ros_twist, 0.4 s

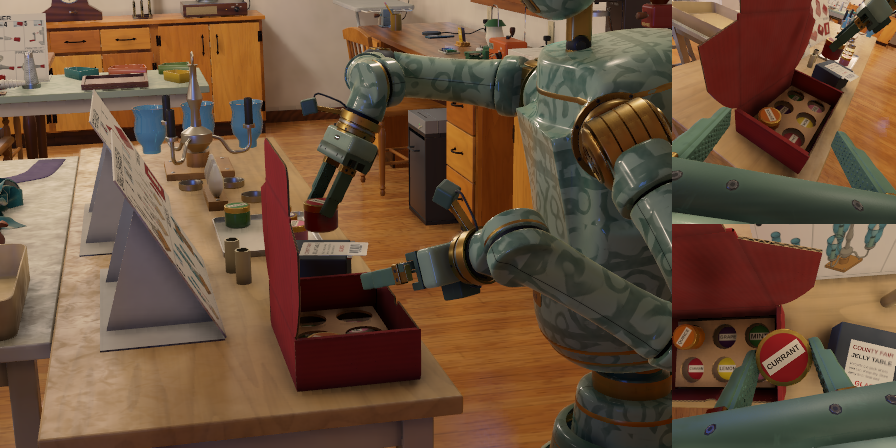R 493 -46 189, 45 15 -88, 33 -94 1, 54. L 391 294 184, 55 -75 -36, -81 -59 -1, 110. Base. Camera 513 1667 630, -2 -96 -27, -100 3 -3

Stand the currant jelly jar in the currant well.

right_twist: {linear: {x: -0.095, y: 0.252, z: -0.041}, angular: {x: 0.01, y: 0.01, z: 0.30}}
right_gripper: {position: 0.044}
left_twist: {linear: {x: 0.000, y: 0.000, z: 0.000}, angular: {x: 0.00, y: 0.00, z: 0.00}}
left_gripper: {position: 0.110}
cmd_vel: {linear: {x: 0.000, y: 0.000}, angular: {z: 0.000}}
